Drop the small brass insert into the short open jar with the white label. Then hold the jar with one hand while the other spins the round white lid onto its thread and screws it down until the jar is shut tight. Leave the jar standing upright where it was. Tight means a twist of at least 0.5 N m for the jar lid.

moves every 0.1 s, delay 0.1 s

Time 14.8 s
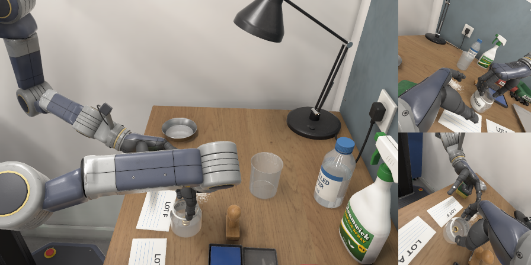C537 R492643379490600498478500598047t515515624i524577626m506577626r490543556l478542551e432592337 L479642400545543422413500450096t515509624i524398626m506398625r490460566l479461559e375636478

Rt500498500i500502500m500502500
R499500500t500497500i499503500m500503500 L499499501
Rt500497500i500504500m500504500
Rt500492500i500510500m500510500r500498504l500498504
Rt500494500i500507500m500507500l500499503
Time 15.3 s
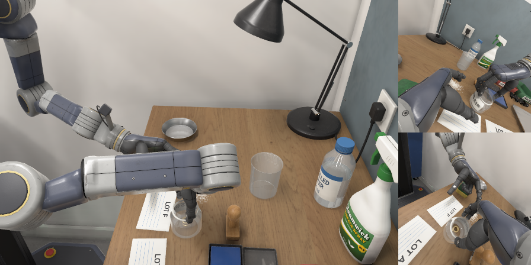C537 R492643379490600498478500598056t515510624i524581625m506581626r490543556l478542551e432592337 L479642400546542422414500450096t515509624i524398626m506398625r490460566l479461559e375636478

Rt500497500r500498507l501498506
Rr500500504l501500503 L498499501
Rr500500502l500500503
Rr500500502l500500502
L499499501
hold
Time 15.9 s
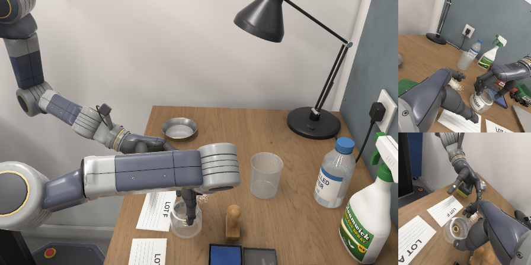C537 R492643379490600498478500598066t515506624i524587625m506587626r490541563l478540558e432592337 L479642400546542422414500450096t515509624i524398626m506398625r490460566l479461559e374636478

Rr500500502l500500501
R499493501t500497500i500503500m500503500
R499483502
R503479510500501499500t500495500i500505500m500505500l501499501
R511482524501503498500t500497500
R515490537501504498500
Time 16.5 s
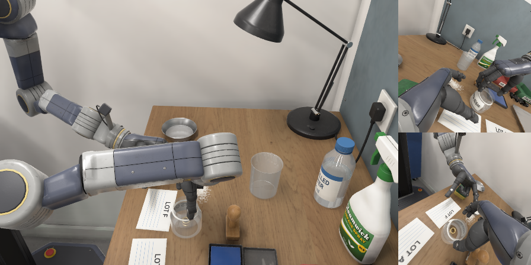C537 R493638380491600498479500598072t515503625i524590626m506590626r490541566l478539559e433590337 L479642400546542422414500450096t515509624i524398626m506398625r490460566l479461559e374636478

R516499546501504497500
R513508550500503497500e512496529
R508515550500501496500
R503520545501500496500
R498523539501499497500
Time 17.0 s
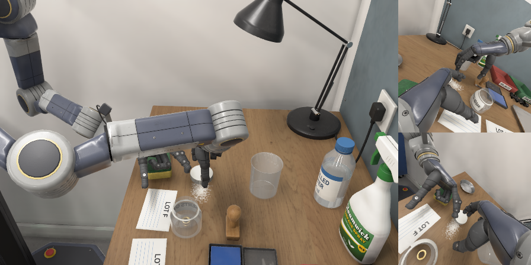C537 R501639405496600499484500599076t515501625i524592626m506592626r490541566l479539560e440588351 L479642400546542422414500450096t515509624i524398625m506398625r490460566l479461559e374635478

R496521531500498497500
R496516522500498497500
R497510513
hold
hold
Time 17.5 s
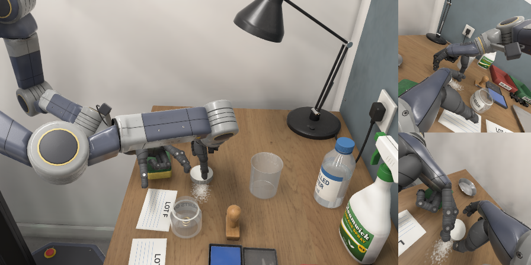C537 R500649420500600500482500598076t515501625i524592626m506592626r490541566l479539560e440592361 L479642400546542422414500450096t515509624i524398625m506398625r490460566l479461559e374635478

hold
R498499500
R498500500 L499501499
R499503500 L502505490500497501500
R499507499500499500500 L506510479500494501500
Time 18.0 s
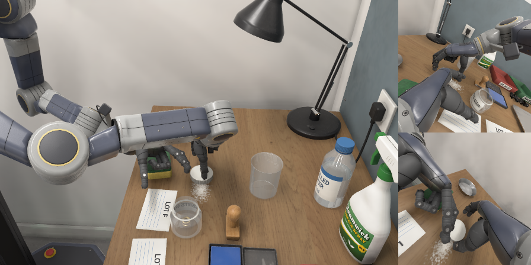C537 R500649420500600500482500598076t515501625i524592626m506592626r490541566l479539560e440592361 L479642400546542422414500450096t515509624i524398625m506398625r490460566l479461559e374635478

R499510499 L510514471500493500500
R499511498500499500500 L513517468500493499500t500496500i500504500m500504500
R499511499500498500500 L515515471t500490502i500505501m500505500
R499510500 L515511476t500497500i500502500m500503500
R498506500 L512509483t500489502i500504501m500506500r500500499
